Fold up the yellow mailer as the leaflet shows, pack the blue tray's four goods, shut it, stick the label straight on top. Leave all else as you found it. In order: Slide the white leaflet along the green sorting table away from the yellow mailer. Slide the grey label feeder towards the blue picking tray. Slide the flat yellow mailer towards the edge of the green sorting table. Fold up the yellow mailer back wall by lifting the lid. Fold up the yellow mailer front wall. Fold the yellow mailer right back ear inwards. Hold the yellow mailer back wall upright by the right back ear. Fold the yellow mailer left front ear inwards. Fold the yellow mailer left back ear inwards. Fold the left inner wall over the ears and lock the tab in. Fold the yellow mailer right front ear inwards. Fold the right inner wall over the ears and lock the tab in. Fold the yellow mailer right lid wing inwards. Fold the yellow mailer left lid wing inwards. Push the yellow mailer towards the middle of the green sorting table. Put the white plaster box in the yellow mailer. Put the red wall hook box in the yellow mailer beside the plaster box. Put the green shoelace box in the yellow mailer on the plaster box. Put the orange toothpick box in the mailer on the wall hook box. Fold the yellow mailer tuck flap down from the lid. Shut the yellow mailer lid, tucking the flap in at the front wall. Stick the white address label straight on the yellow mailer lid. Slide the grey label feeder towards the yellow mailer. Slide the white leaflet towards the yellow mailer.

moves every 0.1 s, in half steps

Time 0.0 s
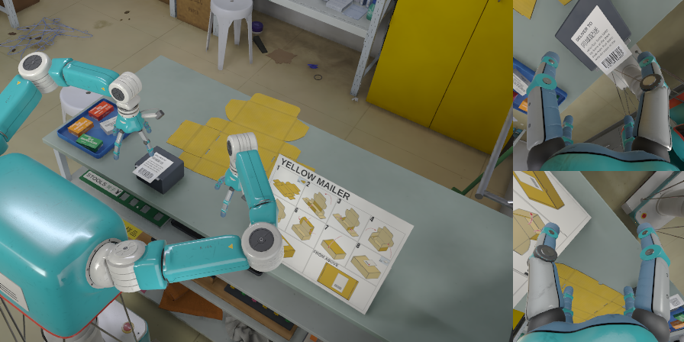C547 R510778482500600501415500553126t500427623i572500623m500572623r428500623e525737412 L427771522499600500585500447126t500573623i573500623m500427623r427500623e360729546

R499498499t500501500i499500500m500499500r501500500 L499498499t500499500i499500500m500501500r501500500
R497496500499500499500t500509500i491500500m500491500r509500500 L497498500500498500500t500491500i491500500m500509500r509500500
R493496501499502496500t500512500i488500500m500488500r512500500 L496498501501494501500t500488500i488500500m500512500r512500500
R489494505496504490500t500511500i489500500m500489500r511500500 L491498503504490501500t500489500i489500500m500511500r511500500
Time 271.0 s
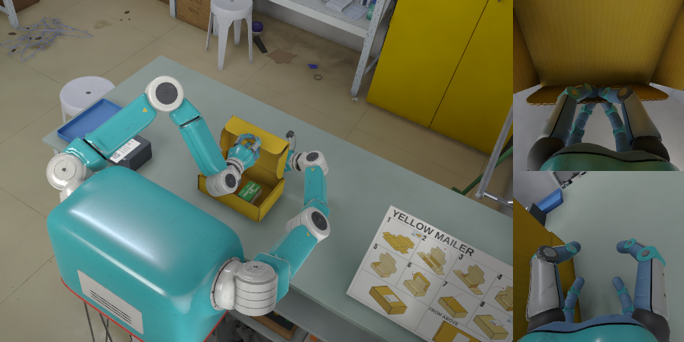C547 R533802551428544554554584502070t500459623i542500623m500542623r458500623e559770451 L520764527541507591435573524006t500508622i509500622m500489622r488500622e456710509

L503504497491496503500t500500499i500500499m500500499r500500499e506492489
L503504494490496504500t500503499i503500499m500498499r498500499
L503504494486498505500t500510500i509500500m500492500r492500500e497490497
L504500496480498505500t500509501i508500502r493500501
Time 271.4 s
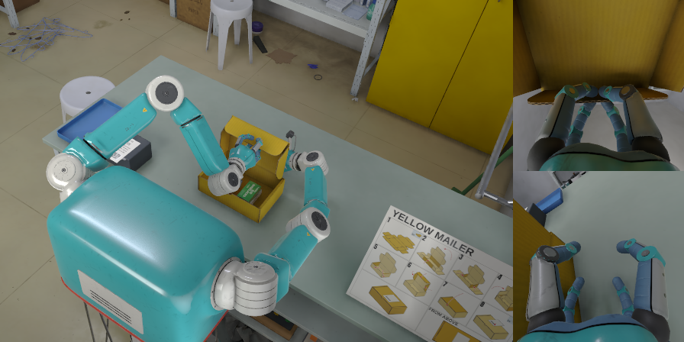C547 R533802551428544554554584502070t500459623i542500623m500542623r458500623e559770451 L520765526539514591433573517013t500512621i512500621m500485622r484500622e456707508

L504498496477496505500t500509501i509500502m500490501r490500501
L503498497477496505500t500507501i507500501m500491501r490500501
L501500499477496505500m500495501r491500501
L500498497476496504500t500504501i505500501r492500501
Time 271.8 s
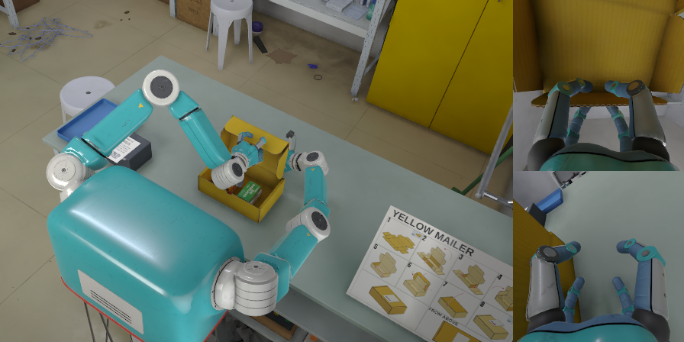C547 R533802551428544554553584502070t500459623i542500623m500542623r458500623e559770451 L521765525536530588431572504033t500522623i521500622m500475623r472500623e453705509

L501498496475496502500
L501496496472496502500t500503500i504500500m500499500r496500499
L503496494469496502500i503500500r498500500
L501496496470496501500t500502500r500500499
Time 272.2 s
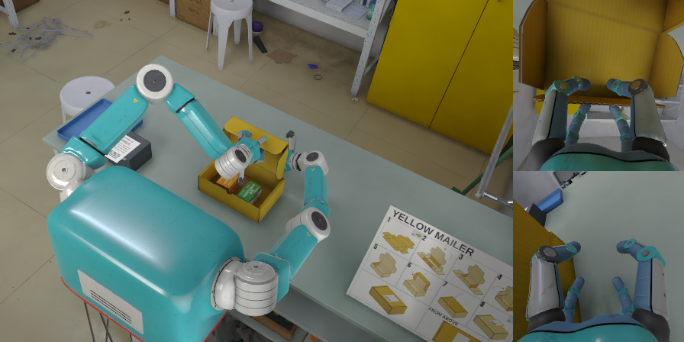C547 R533802551428544554554584502070t500459623i542500623m500542623r458500623e559770451 L522765524533547582430570488038t500525623i525500623m500474623r466500623e449704512

L500498497482498501500r503500500
Lr505500500
L500502500497500500500r506500500
Lr507500500
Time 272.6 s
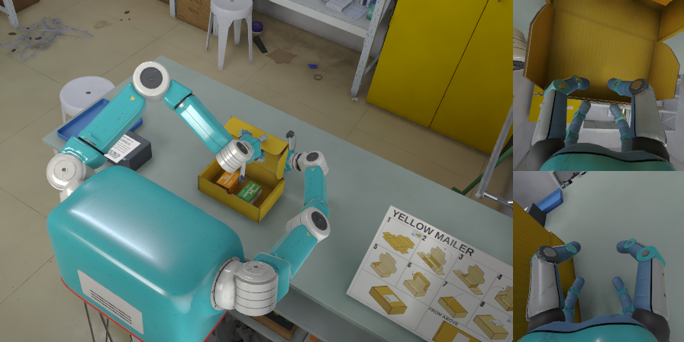C547 R533802551428544554554584502070t500459623i542500623m500542623r458500623e559770451 L521765523532554578430569482039t500526623i526500623m500474623r466500623e448704514

Lr508500499
Lt500502500i502500500m500498500r507500499
L501500496489500500500r507500499
L501498496476498501500t500503500i503500500m500497500r505500499
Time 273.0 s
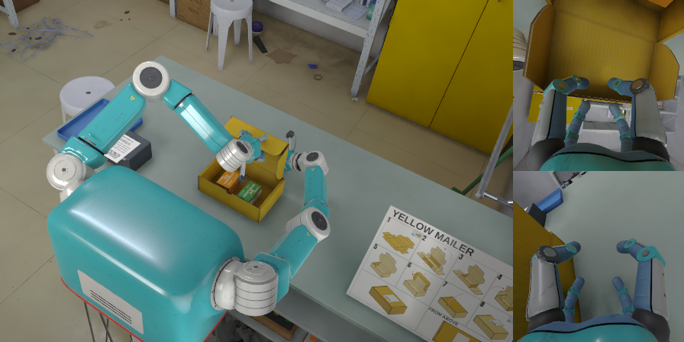C547 R533802551428544554554584502070t500459623i542500623m500542623r458500623e559770451 L522765523532556577430568480041t500528623i527500623m500473623r467500624e447704514

L501496496469496500500r506500499
L503496497469496497500t500503500i503500500m500497500r504500499
L503494497468494495500t500502500
L503494494468494495500t500503500i503500500m500497500r502500499
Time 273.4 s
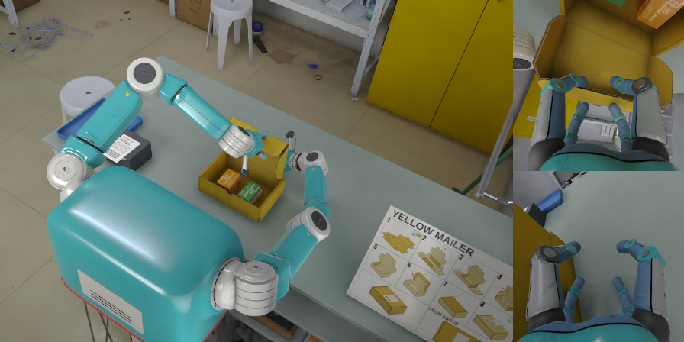C547 R533802551428544554554584502070t500459623i542500623m500542623r458500623e559770451 L522764522530570565431563464047t500531623i531500624m500470623r468500623e443704517

L503498494466494494500
L504500496465494492500t500502500i502500499m500497500r501500501
L503500497462494490500r501500502
L503500497461492488500t500503500i501500498m500497500r499500503
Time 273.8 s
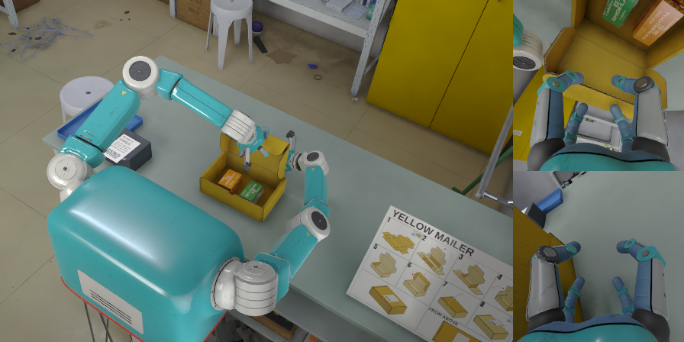C547 R533802551428544554554584502070t500459623i542500623m500542623r459500623e559769451 L522763520529582550434555449052t500533623i537500624m500467623r465500622e440706520

L503496500465486487500i499500498r500500502
L504494499471482484500t500503500i500500498m500497500r498500501
L504492499475480483500t500502500i501500500r497500501
L503492500476478484500t500502500i502500501m500497500r496500500
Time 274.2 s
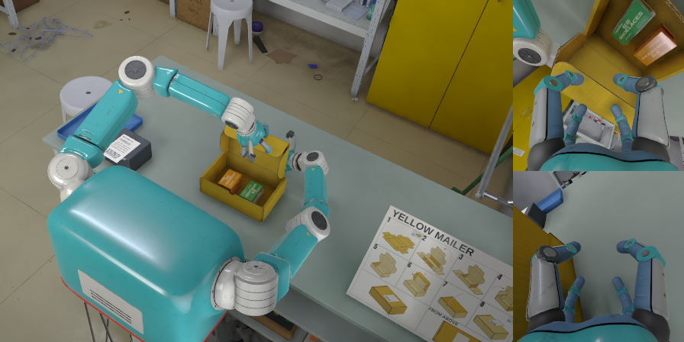C547 R533802551428544554554584502070t500459623i542500623m500542623r459500623e559770451 L523762520533587536446548431059t500536623i536500622m500464623r463500624e437709523

Rr498500500 L503494500476478484500t500502500i502500501r496500500
L503494500478478483500t500503500i502500501m500497500r495500500
L501494501483474483500i502500500r495500500
L503496503492468486500t500503500i502500500m500497500r495500500
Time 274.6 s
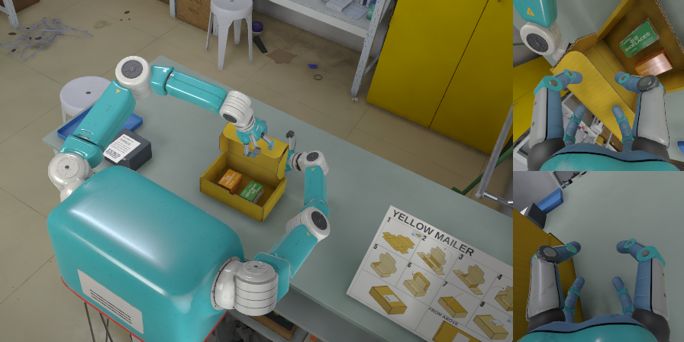C547 R533802551428544554554584502070t500459623i542500623m500542623r459500623e559770451 L524761520537588529465542417064t500539623i539500623m500461623r460500623e434710525

L503496503497464486500i502500500r494500500
L503496503499462484500t500502500i503500500m500497500r494500500
L501498504499462484500t500502500r494500500
L501498504497462486500
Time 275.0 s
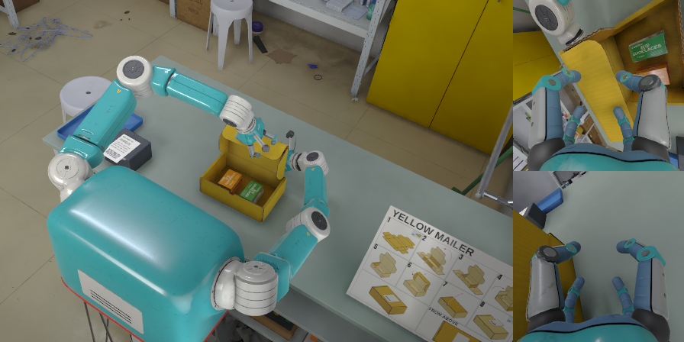C547 R533802551428544554554584502070t500459623i542500623m500542623r458500623e559770451 L524760521537585538493543410069t500541623i541500623m500459623r456500623e436709524

L501498507492462491500
L501500510487464498500t500501500i501500500m500499500r496500501
Rr499500499 L501502510483464503500
L500502508482464504500
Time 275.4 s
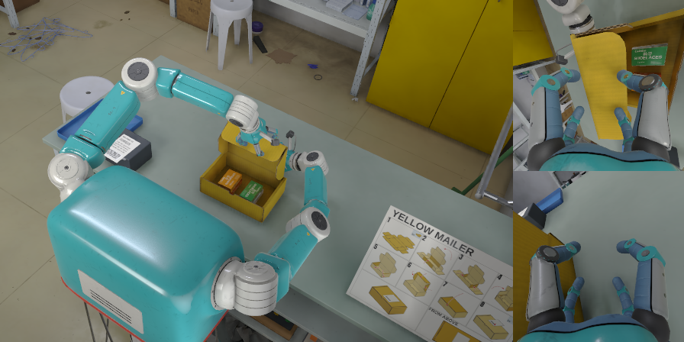C547 R533802551428544554554584502070t500459623i542500623m500542623r458500623e559770451 L524760523528587540519536409071t500542623i542500623m500458623r454500623e440709522

L498504507477476508500r498500500
L500506503476490512500r499500500
L500508503474498514500r504500500
L501510501473500515500r504500500
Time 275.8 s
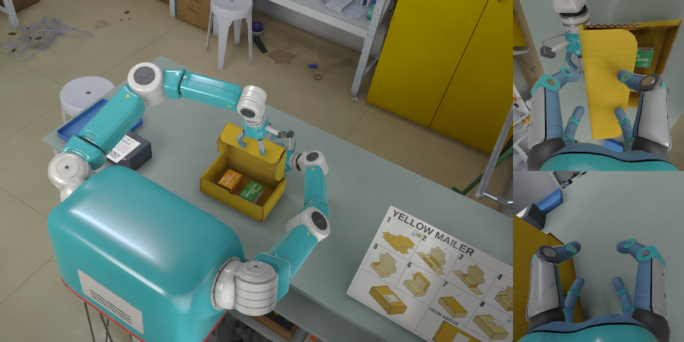C547 R533802551428544554554584502070t500459623i542500623m500542623r458500622e559770451 L524761524516595527527523406071t500543623i542500623m500458623r454500623e444712521

Rr499500501 L501510501473502515500r505500500
L501510501473502515500
L500508500473500515500
L500510500474500514500t500497500i497500500m500502500r503500500
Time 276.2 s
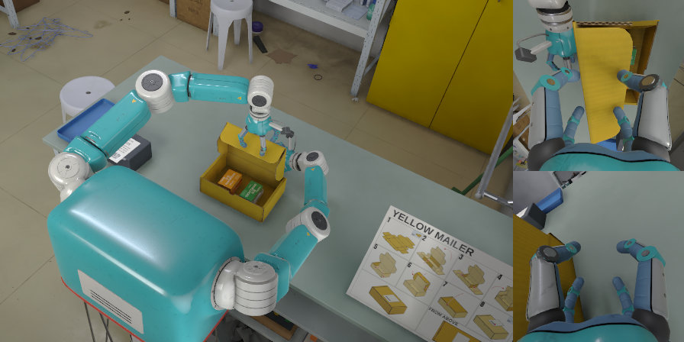C547 R533802551428544554554584502070t500459623i542500623m500542623r457500623e559770451 L524763524504600508525507403071t500543623i542500623m500458623r457500623e449717519

Rr501500500 L496512490t500495500i495500500m500505500r505500500
L489516477500500500500
L481520466510500493500i495500499m500505499r506500499
L475526457517500489500t500494499i489500498m500510498r512500499
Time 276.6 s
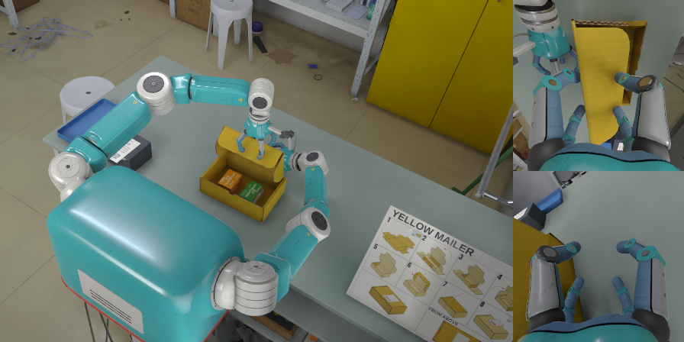C547 R533802551428544554554584502070t500459623i542500623m500542623r458500623e559770451 L522766520503600505525505403063t500538623i540500623m500462623r458500623e448718520

L472534454524500485500t500501500i498500500m500500501r504500500
L472538454529502483500t500501500m500498501r503500501
L477540459530502482500i501500501r503500501
L479542464531500481500t500501500m500498500
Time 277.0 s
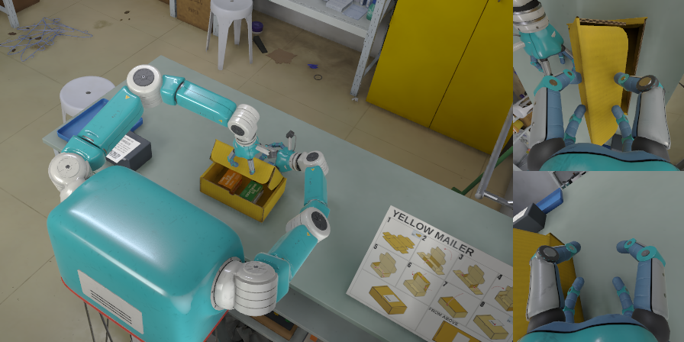C547 R533802551428544554554584502070t500459623i542500623m500542623r458500623e559770451 L516774511514596525526521406062t500538623i538500623m500462623r461500623e441715524

L481542469531500481500m500499500e499488496
L485540473531502481500
L488532479524502485500
L492522486517500489500
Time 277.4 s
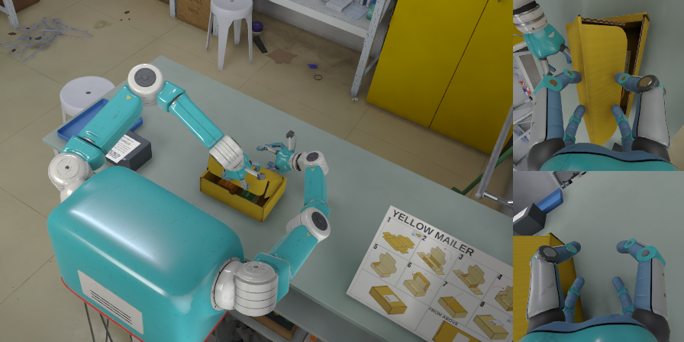C547 R533802551428544554554584502070t500459623i542500623m500542623r458500623e559770451 L513781506527586544529537412063t500538623i539500624m500461623r461500624e442714522

L496512493510500493500m500501500
Lr502500499
Li498500499
hold
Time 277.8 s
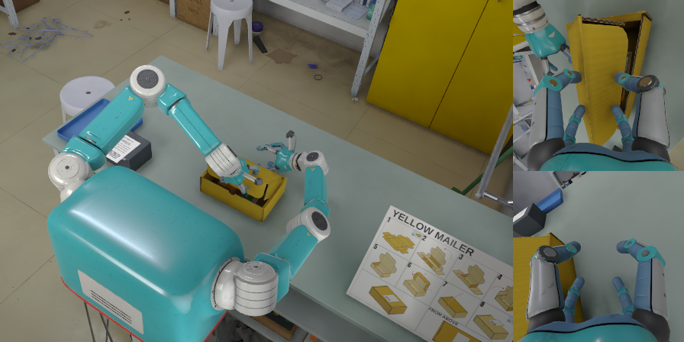C547 R533802551428544554554584502070t500459623i542500623m500542623r458500623e559770451 L513783506529583548531539413063t500538623i539500623m500461623r461500623e443714522

hold
L503506497506498497500i498500500
L506514494511496495500t500499500i499500500
Rr500500499 L507520490513496493500t500496500i495500500m500506499r506500500
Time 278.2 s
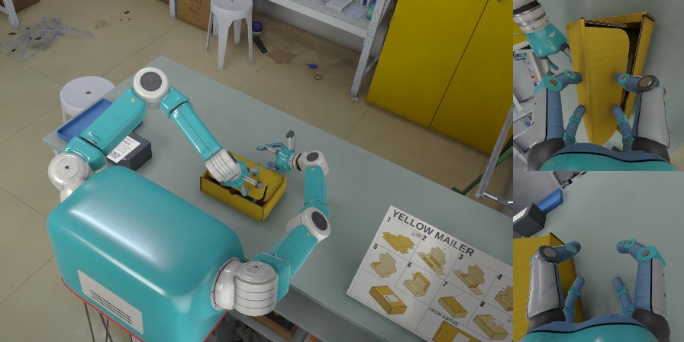C547 R533802551428544554554584502070t500459623i542500623m500542623r459500623e559770451 L513785505530580553534543416063t500538623i538500623m500461623r460500623e446715521

L504524490513496493500t500494499i491500499m500510498r510500499
L502522490504498496500t500496499i493500499m500508498r509500499
Rr498500500 L499516490491500503500t500501500i499500500m500502500r503500500
L497512494480500511500t500505500i504500500m500496500r498500500
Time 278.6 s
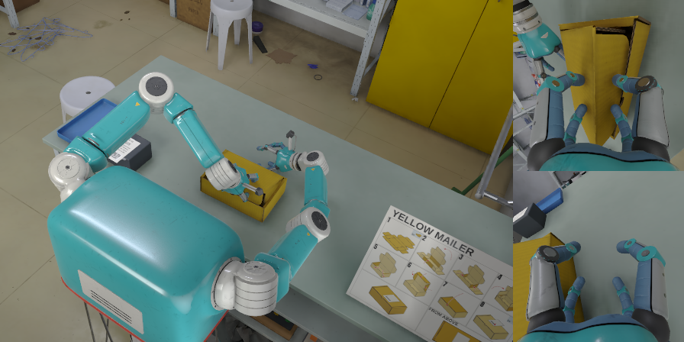C547 R533802551428544554554584502070t500459623i542500623m500542623r460500623e559770451 L513789503529580552535542416057t500535623i534500623m500465623r463500623e449718519

Rr497500500 L496510496473500515500t500505501i505500501m500495501
L497510497467500518500i505500501m500495501r497500500
L496510496464500518500i504500500r498500500
Rr498500500 L497510494464500518500i503500500r499500500
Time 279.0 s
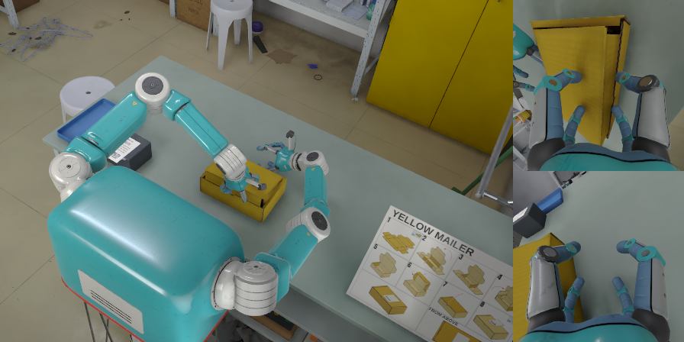C547 R533802551428544554553584502070t500459623i542500623m500542623r458500623e559770451 L513792502517593531531525408066t500539623i540500623m500460623r461500623e446721523

L497510494467500518500i501500500
L497514497467502518500i499500500
L497516497470502515500
L497516497479500512500m500501500
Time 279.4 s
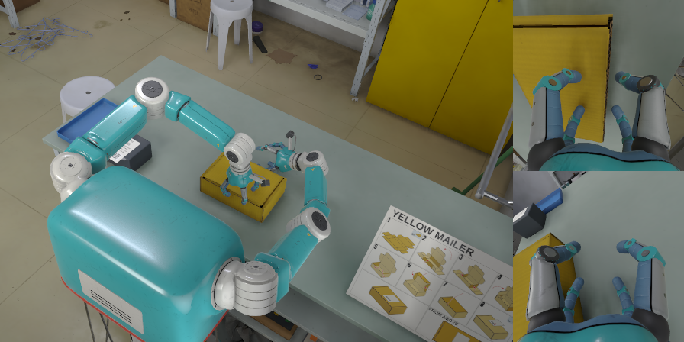C547 R533803551428544554554584502070t500459623i542500623m500542623r457500623e559770451 L512796501505599510528508404067t500539623i540500623m500459623r461500623e445727525

L497514497489500505500m500502500
Rr501500501 L499508499496500501500
hold
Rr501500500 Lm500502500
Lm500503500
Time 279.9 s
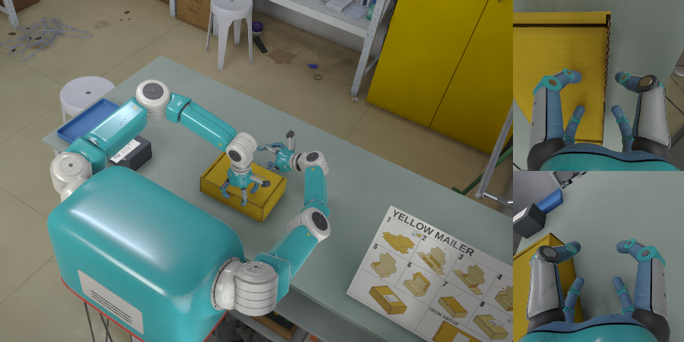C547 R533803551428544554554584502070t500459623i542500623m500542623r458500623e559770451 L512797501503600506528505404067t500539623i540500623m500459623r461500623e445729525

L500490497
L500478497
L500458500m500501500
L497444500
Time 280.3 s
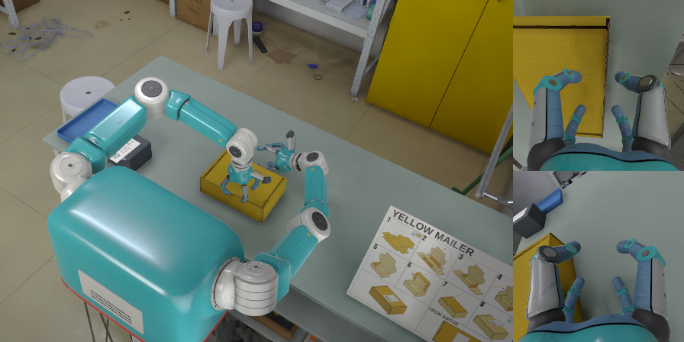C547 R533803551428544554553584502070t500459623i542500623m500542623r458500623e559770451 L512791501504600506528505404064t500539623i540500623m500462623r461500623e444727525

L499448499m500499500
L500462497
L501478499
L500490500
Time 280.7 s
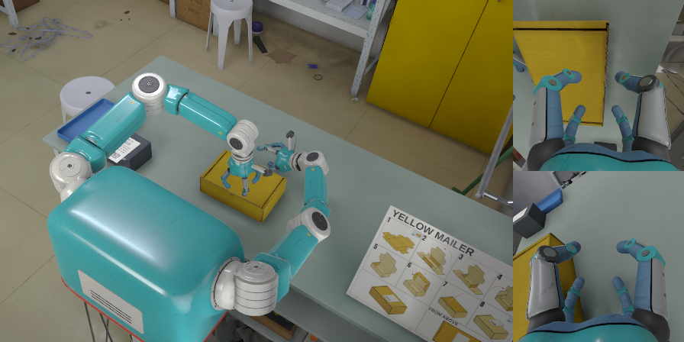C547 R533802551428544554554584502070t500459623i542500623m500542623r458500623e559770451 L512785501504600506528505404065t500539623i540500623m500461623r461500623e444723525

hold
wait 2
Lt500503501i506500501m500496501r494500501
Lt500513502i522500501m500487502r482500501
Lt500522502i536500498m500475502r462500497
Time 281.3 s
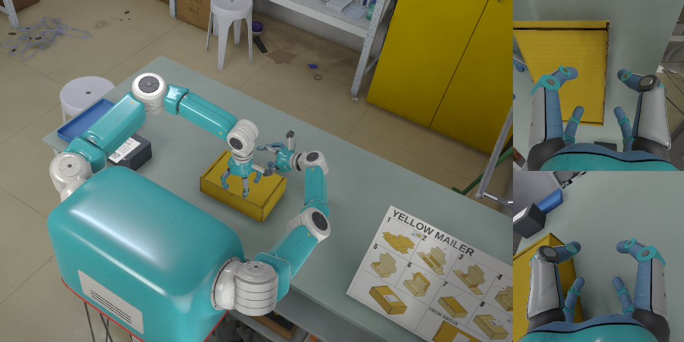C547 R533803551428544554554584502070t500459623i542500623m500542623r458500623e559770451 L512785501504600506528505404080t500547625i552500625m500453625r450500625e444723525

Lt500528499i545500488m500472499r457500491
Li532500488m500479498r465500487
Lt500512497i522500487m500489497r478500487
Li510500493r488500491
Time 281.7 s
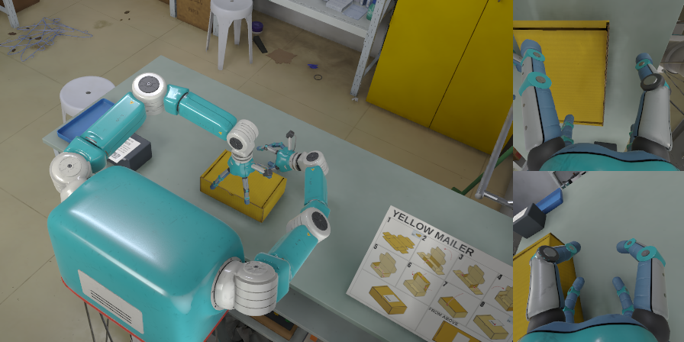C547 R533803551428544554554584502070t500459623i542500623m500542623r458500623e559770451 L512785501504600506528505404126t500572623i592500612m500429624r409500613e444723525

Li506500495m500498499r493500494
Rt500503500i497500500m500497500r502500500 Lt500498500i503500497m500502499
R506482497t500511500i489500500m500489500r511500500 L502494493496498496500t500487500m500511500
R513460496t500512500i488500500m500488500r512500500 L503488486492496491500t500487500m500512500
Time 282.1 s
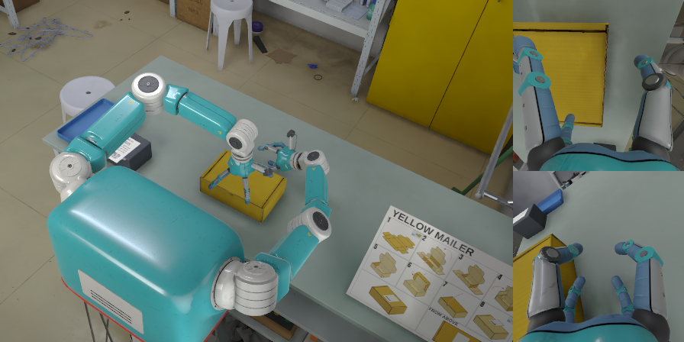C547 R534800551428544554554584502058t500465624i536500623m500536624r463500623e560770451 L513785500506600504529502404116t500565623i594500611m500435623r404500608e443723525

R521432493t500513500i488500500m500487500r512500500 L509480478485494484500t500489500m500512500
R531412489t500511500i487500500m500488500r512500500 L512476469476494478500t500493500m500511500
R541416474499496490500t500506500i495500500m500494500r505500500 L512474466472492474500t500495500m500511500
R549438453497492480500t500504500i494500500m500494500r505500500 L512476469474490473500t500495500m500512500
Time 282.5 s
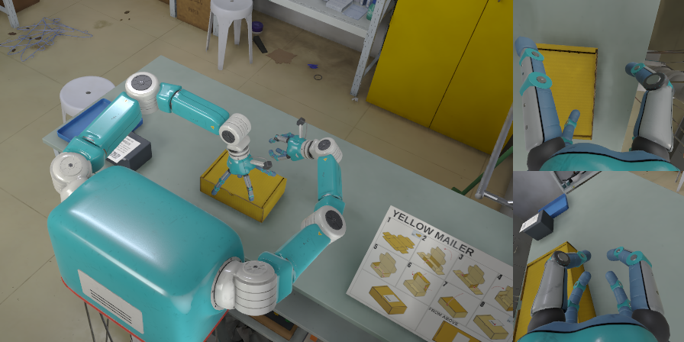C547 R542785547430548552558582503035t500477624i525500623m500525624r474500623e568763448 L515780493522597488533481407093t500555623i593500611m500448623r404500608e438726528

R556458434496488473500t500503499i496500499m500496499r504500499 L512478475475488474500t500495500m500511500
R561470425495486469500t500507497i490500496m500490496r510500496 L510480482475486474500t500493500m500512500e463518519
R563476422492486466500t500501500i498500500m500499500r502500500 L507484490475484474500t500492500m500512500
R563476419492486466500i501500501r500500501 L504486496476484476500t500492500m500512500
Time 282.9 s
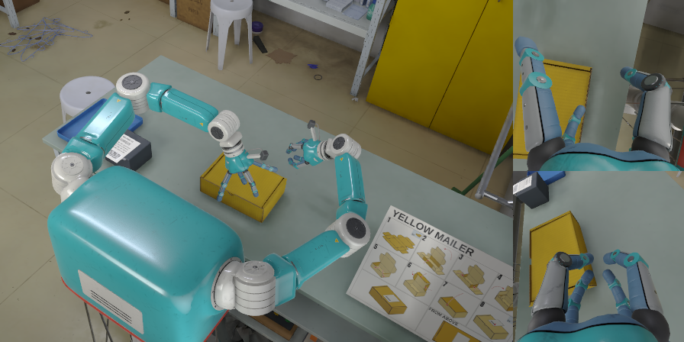C547 R555779531439566544575566506025t500481622i519500622m500519622r480500622e581755437 L518776490541587474537458417071t500547623i593500611m500462623r404500608e431730532

R563476419493484465500 L500490503478482474500t500492500m500512500
R563476419493484465500 L498494510479480476500t500491500m500513500
R561474419493484465500t500499500m500501500 L495496518478478477500t500488500m500513500
R561476422492486466500 L494498523479478478500t500488500m500513500
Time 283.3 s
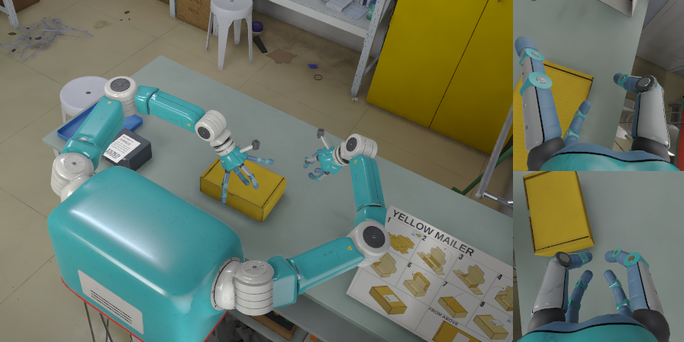C547 R569775513454582534589544512030t500479623i521500623m500521623r478500623e590747425 L518775493560574469540439432045t500535623i593500611m500476624r404500608e421737536

R550480434493488473500 L491498528481476477500t500487500m500506500
R535484452495490480500 L485498534482474479500t500487500m500505500
R517490475497494489500 L480498539482474479500t500490500m500502499
R506496492 L475498541483472480500t500496498i502500498m500509497r500500501
